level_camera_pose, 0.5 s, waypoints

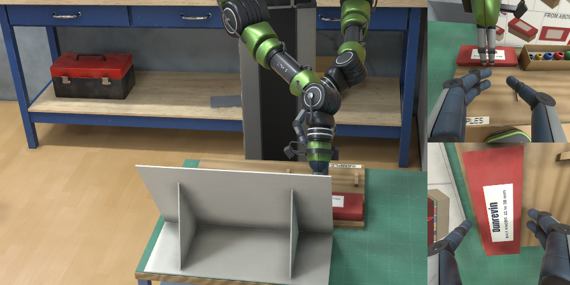R 195 1014 1461, 0 100 0, 18 0 98, 96, tips 0 -57 146, 12 57 147, -12 56 147. L 198 951 1612, -23 57 -79, -96 0 27, 25, tips 0 22 145, 12 -20 147, -12 -21 147. Base. Camera 1074, -3 50 86, 100 7 0
R549754615500600500518500598096t500500500i500500500m500500500 L550738653477557421404500527025t500500500i500500500m500500500 B500500500

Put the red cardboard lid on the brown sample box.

R549760615499600500518500598067t500520500i500484500m500484500
